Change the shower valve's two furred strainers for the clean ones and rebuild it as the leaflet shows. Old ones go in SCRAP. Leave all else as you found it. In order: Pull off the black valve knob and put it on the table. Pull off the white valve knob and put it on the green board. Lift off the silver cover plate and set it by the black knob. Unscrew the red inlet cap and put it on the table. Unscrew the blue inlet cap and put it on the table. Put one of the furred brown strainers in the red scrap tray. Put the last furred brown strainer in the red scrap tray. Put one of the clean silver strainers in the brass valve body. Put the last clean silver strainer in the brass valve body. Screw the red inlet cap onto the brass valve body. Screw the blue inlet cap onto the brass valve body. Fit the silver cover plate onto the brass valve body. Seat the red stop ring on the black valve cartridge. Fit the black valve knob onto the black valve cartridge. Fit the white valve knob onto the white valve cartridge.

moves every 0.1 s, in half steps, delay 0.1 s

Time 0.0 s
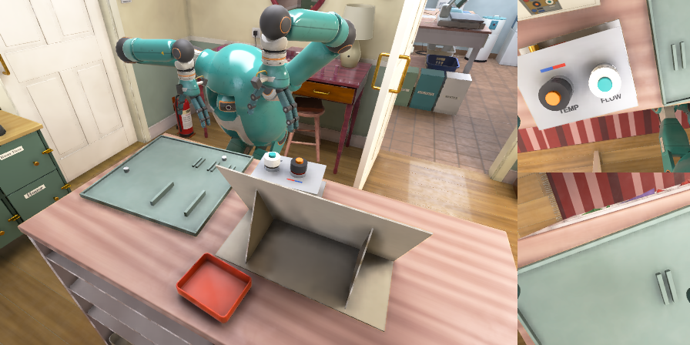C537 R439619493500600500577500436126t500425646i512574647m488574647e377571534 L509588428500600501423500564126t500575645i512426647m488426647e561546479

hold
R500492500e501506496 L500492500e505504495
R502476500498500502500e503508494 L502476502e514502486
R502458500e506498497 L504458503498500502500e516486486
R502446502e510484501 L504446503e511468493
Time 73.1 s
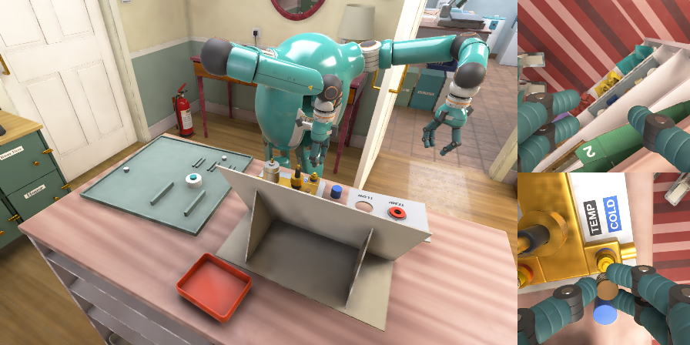C537 R547625432500600500549500587007t500487645i512510646m488512646e474550438 L648622447500600500531500405036t500527645i512474646m488474647e683559513

R443458490495508495500e435482536
R407480484491512493500e398494557
R384494481491512491500e379508575
R373502481491514489500
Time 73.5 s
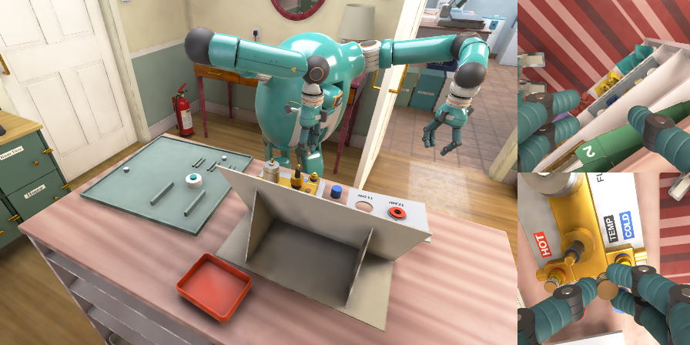C537 R535615430504600495553502585007t500487645i512510646m488512646e460547447 L648622447500600500532500405036t500527645i512474646m488474647e683559513

R374500479487516488500
R372504477487516490500
R377502470489516490500
R384504462489516489500
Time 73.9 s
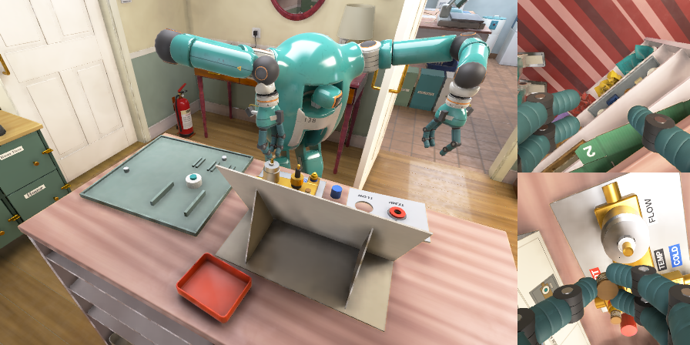C537 R504615424513598485564504577007t500488645i512510646m488512646e431553475 L648622447500600500531500405036t500527645i512474646m488474647e683559513

R392508449487516488500
R399510438485516488500
R409512425485518488500e486512532
R415514412486520486500t500508496i500494497m500492497e495512507
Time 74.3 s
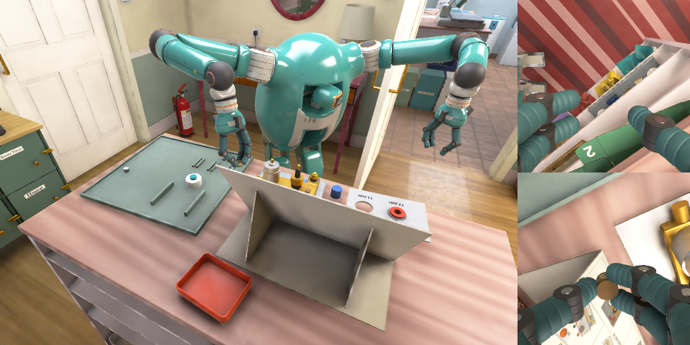C537 R483616414519595475572504570007t500487645i512510646m488512646e426555487 L648622447500600500532500405036t500527645i512474646m488474647e683559513

R426514401484520486500t500509496
R435518397484518486500t500510496i500493497m500491497
R451518397485516488500m500490496
R465520399489516490500
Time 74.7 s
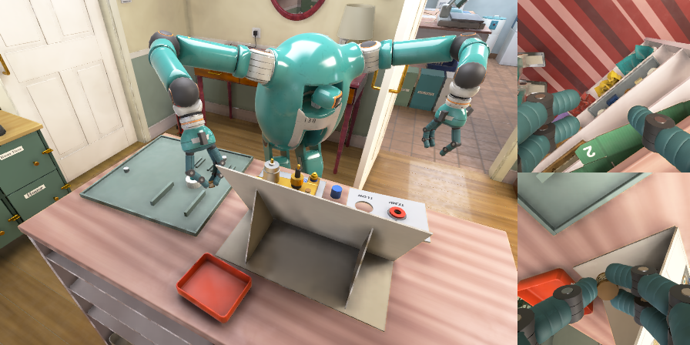C537 R466620393525589462581503558006t500488645i512510646m488512646e426557485 L648622447500600500531500405036t500527645i512474646m488474647e683560513

R481522403491514493500
R496522409491510493500
R506522410493508493500
R511520415495506495500
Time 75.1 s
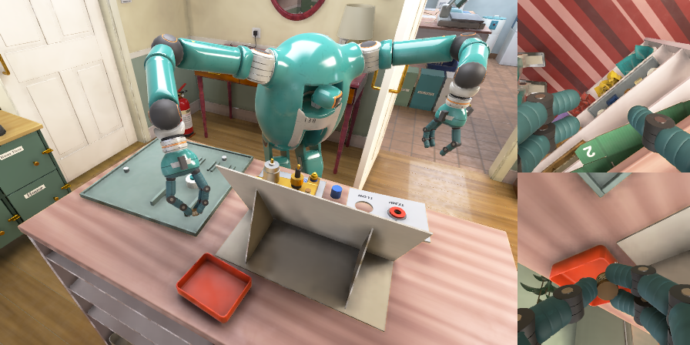C537 R461624372526584453587501550006t500488645i512510646m488512646e432557471 L648622447500600500531500405036t500527645i512474646m488474647e683560513

R513516435496504497500
R510512457496504497500e529506463
R507506479t500509496i500495498m500492497
Rt500507497i500496499m500493498
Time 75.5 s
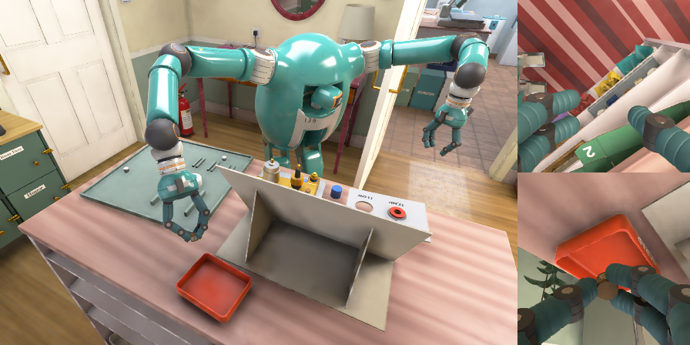C537 R463628356527582450588500547006t500488645i512510646m488512646e441559457 L648622447500600500531500405036t500527645i512474646m488474647e683560513

hold
hold
R510506485498498500500
R522512469496498499500
